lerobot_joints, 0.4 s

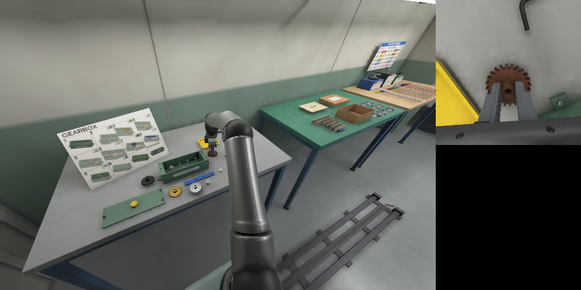R joints 24 53 15 64 -14 64 -76, 676 -183 25, 0 0 -100, -92 39 0, 18. Torso joints 487. Base. Camera 10 112 651, 70 -35 -62, -45 -90 0
{"j1.pos": 24.0, "j2.pos": 53.4, "j3.pos": 15.4, "j4.pos": 64.5, "j5.pos": -13.8, "j6.pos": 63.9, "j7.pos": -75.7, "grip.pos": 17, "t1.pos": 487.2, "forward.pos": 0.0, "left.pos": 0.0, "turn_left.pos": 0.0}

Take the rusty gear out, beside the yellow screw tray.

{"j1.pos": 24.0, "j2.pos": 53.4, "j3.pos": 15.4, "j4.pos": 64.5, "j5.pos": -13.8, "j6.pos": 63.9, "j7.pos": -75.7, "grip.pos": 31, "t1.pos": 487.2, "forward.pos": 0.0, "left.pos": 0.0, "turn_left.pos": 0.0}
